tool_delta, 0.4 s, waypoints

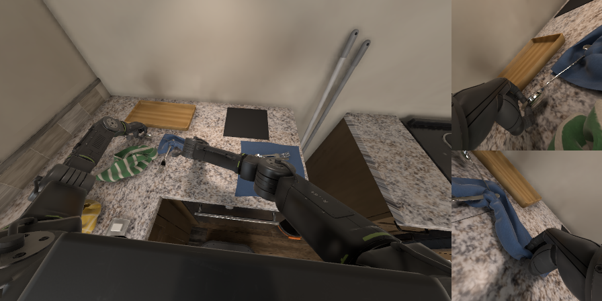R -132 609 415, 0 100 1, -2 -1 100, 0, tips 14 37 102, 17 49 105, 3 47 104, -10 45 102, -24 47 92. L -426 600 521, 2 100 7, -31 8 -95, 0, tips 15 -32 90, 16 -45 91, 6 -38 53, -8 -36 47, -18 -35 43. Base. Head 6 54. Camera 1540, 0 81 58, 100 0 0

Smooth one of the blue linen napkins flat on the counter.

R487495498500500500500t501506498i500494498m500498499r500501500l500501500 L500500500500500500500t502489494i503511492m500500500r500500500l500500500 B500500500
